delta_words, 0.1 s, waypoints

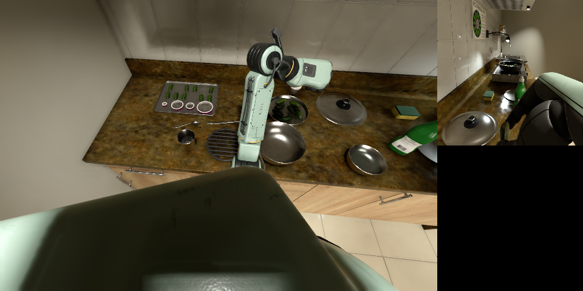R 322 385 503, 40 78 48, 91 -27 -32, 10, tips 19 35 149, 21 74 150, 8 53 82, -14 49 72. Base. Head 76 58. Camera 1526, 0 85 53, 100 0 0

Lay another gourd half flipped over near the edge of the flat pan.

R right 0 tipaway 0 close 10t501505499i500496499m500500500r500500501 B481501414 E498497
